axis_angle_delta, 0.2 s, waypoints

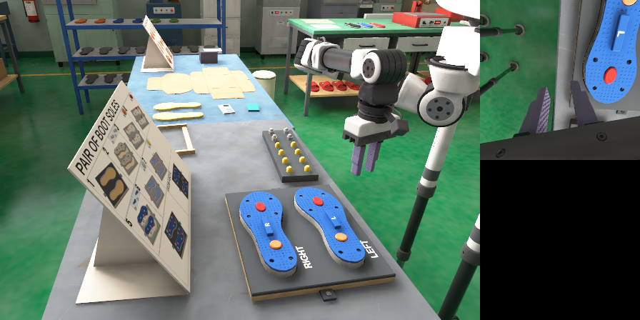R 483 202 119, 0 0 -100, 88 48 0, 29. Base. Camera 743 902 510, 2 -88 -48, -100 -3 2

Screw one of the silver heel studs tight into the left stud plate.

position: 3.2 -5.1 0.0; rotation: -0.01 -0.02 1.00 11.6
base: 0.0 0.0 0.0
